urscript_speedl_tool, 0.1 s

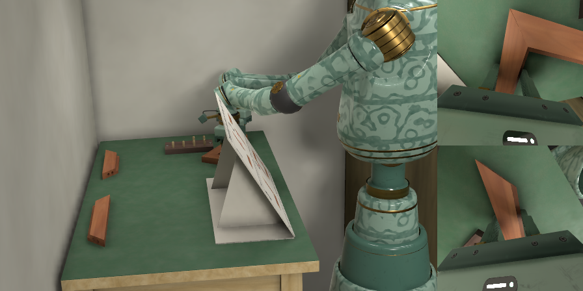R 20 751 2177, 1 100 0, 87 -1 -49, 44. L 3 750 2004, 0 100 0, 49 0 87, 44. Base. Camera 765, -2 33 94, 100 5 0

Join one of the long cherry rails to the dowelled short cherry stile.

speedl(in_tool([-0.021, -0.029, 0.000, 0.00, 0.00, 0.00]), a=5) # right
rq_move(175) # right
speedl(in_tool([0.029, -0.021, 0.000, 0.00, 0.00, 0.00]), a=5) # left
rq_move(176) # left
set_base([0.000, 0.000, 0.00])
